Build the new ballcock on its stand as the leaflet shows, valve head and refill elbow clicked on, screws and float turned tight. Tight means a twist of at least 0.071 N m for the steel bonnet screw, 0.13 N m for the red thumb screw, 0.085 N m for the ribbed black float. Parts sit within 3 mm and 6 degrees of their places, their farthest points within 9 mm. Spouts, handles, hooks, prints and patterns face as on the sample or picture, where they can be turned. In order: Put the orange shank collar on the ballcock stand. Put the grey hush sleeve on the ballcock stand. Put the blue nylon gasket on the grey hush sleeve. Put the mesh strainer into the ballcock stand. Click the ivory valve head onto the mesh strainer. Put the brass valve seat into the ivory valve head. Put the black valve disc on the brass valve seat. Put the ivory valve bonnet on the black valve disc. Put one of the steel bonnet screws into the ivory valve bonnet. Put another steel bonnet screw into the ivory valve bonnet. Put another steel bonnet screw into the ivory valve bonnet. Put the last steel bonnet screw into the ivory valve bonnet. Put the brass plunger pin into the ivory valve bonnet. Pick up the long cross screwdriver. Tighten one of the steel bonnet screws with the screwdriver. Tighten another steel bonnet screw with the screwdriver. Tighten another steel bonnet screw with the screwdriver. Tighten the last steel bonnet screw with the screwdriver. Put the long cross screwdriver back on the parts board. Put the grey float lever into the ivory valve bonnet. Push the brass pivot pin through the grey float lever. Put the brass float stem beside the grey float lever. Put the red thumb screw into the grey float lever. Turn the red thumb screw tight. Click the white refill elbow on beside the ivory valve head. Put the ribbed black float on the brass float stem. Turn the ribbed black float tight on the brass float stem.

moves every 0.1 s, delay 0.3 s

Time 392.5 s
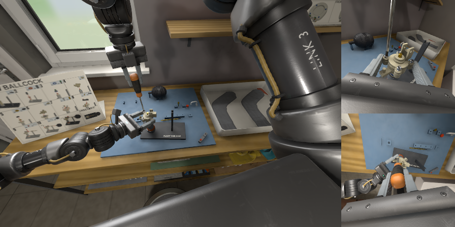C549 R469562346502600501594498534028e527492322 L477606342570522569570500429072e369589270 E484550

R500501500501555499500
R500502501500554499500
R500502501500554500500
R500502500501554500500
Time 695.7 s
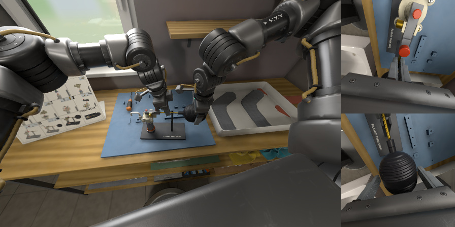C549 R531602339500599517501483599095e585508340 L500600340526597500501500600005e428526312 E484550

R500481506501500500500
R500466496e505473486
R499472489
R499492487
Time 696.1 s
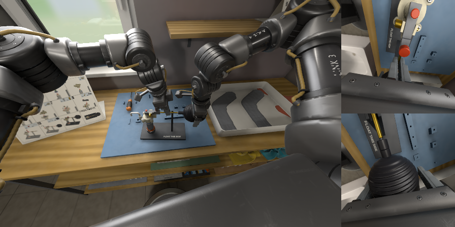C549 R531606343500599517501483599095e585512341 L500600340526597500500500600005e428526311 E484550

R500519494
R500534504
R500527511
R500506513
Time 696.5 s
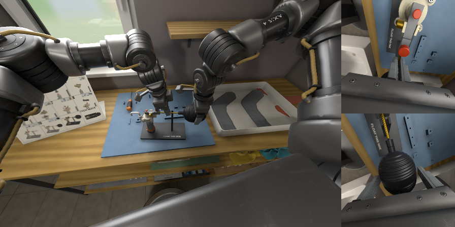C549 R531600339500598518501482598095e585506339 L500600340526597500501500600005e428526312 E484550

R500480506
R500465496
R499472489e502476487
R499493487
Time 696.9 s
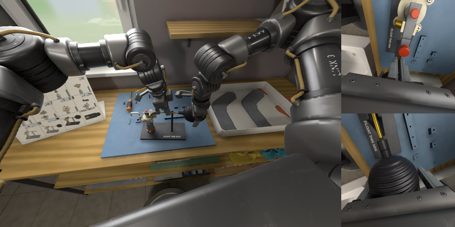C549 R531606343500599517501483599095e585512341 L500600340526597500500500600005e428526311 E484550

R499518493
R500533503
R500526511
R500506513
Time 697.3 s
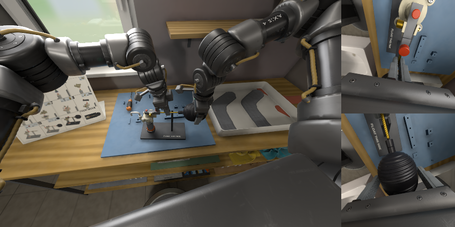C549 R531600339500598518501482598095e585506339 L500600340525597500501500600005e429526312 E484550

R500480506
R500466496
R499473489
R499493487e497489496
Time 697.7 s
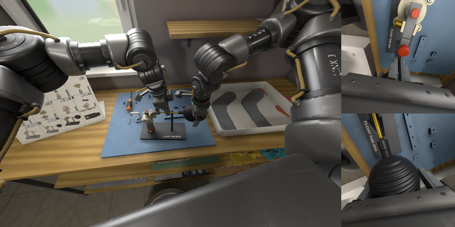C549 R531607343500599517501483599095e584513342 L500600340525597500500500600005e428526311 E484550

R500519494
R500534503
R500526511
R500506513
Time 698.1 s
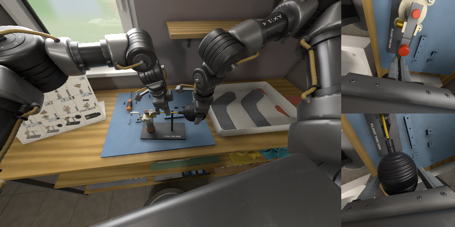C549 R531600339500598518501482598095e585507339 L500600340525597500501500600005e428526312 E484550

R500480506
R500465496
R499472489
R500492487
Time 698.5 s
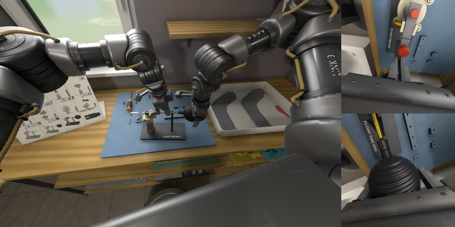C549 R531606343500599517501483599095e585512341 L500600340526597500500500600005e428526311 E484550

R500519494e493509506
R500534504e491522512
R500526510
R500506511
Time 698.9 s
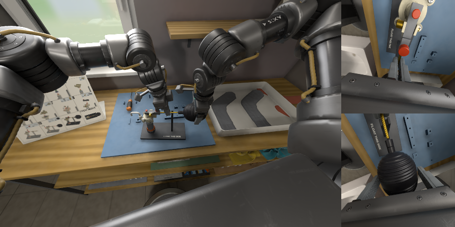C549 R531600340500598518501482598095e586507340 L500600340525597500501500600005e428526312 E484550

R500481504
R499468496e504471485
R498485495e497477490
R498511497e492498501
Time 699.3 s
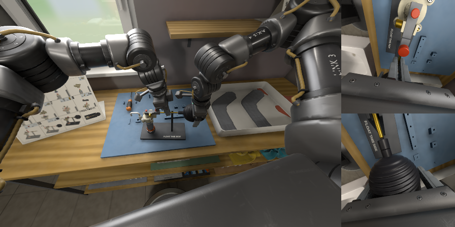C549 R531607342500599517501483599095e584513342 L500600340525597500500500600005e429526311 E484550

R500518500
hold
hold
hold
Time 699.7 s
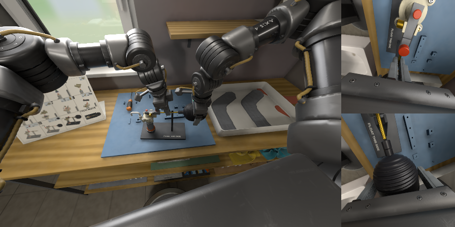C549 R531604342500598518501482598095e584507340 L500600340525597500500500600005e428526312 E484550

hold
hold
R500500501500500500496
hold
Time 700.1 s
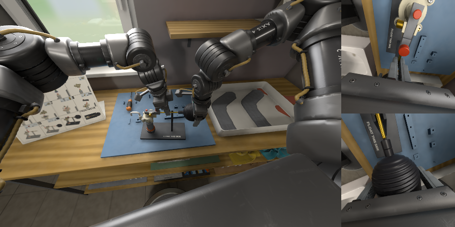C549 R531605341500598517501483598095e583508340 L500600340525597500501500600005e429526312 E484550

hold
R499500500500500500496
hold
R499500500500500500496
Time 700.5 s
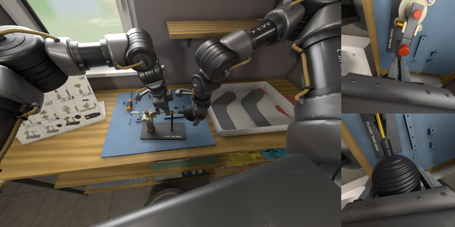C549 R531605341500598517501483598091e583508340 L500600340525597500500500600005e429526312 E484550

hold
R500500500500500500496
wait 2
R499500498495500500500
R499500497491500500500
R499500498493500500500
hold
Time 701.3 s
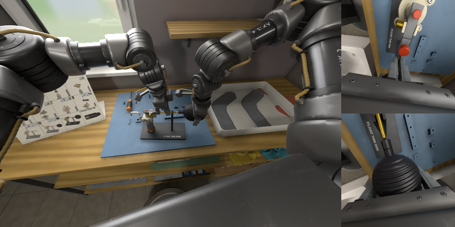C549 R531605341500598517501483598088e583508340 L500600340525597500500500600005e429526312 E484550

hold
R499500498495500500500
R499500498491500500500
R500500498492500500500
